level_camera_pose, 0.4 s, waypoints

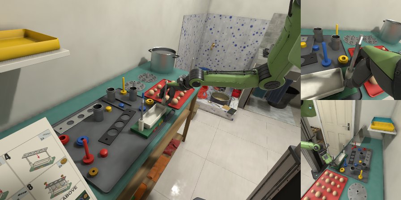R 112 470 730, -35 93 -13, -39 -2 92, 48, tips 15 15 125, 24 78 126, 6 78 126, -10 40 66. Base. Camera 545, 4 55 84, 100 -7 0
R528617432465593487461498592048t500500500i500500500m500500500r500500500 B500500500

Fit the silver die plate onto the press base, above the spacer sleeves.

R528613433464593487462498593048
